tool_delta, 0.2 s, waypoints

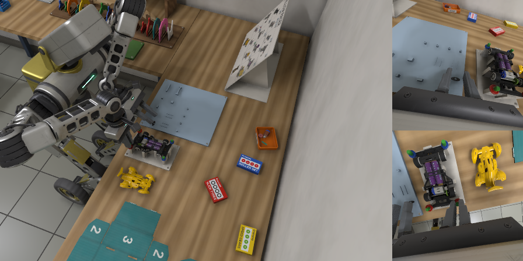R -190 959 616, 19 98 -7, -34 0 -94, 8. L -121 989 755, 76 59 -27, -33 0 -94, 27. Base. Camera 1034, 4 82 58, 100 -5 0

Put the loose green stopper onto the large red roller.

R500502504500500500492 L483499514500498499505 B501500499
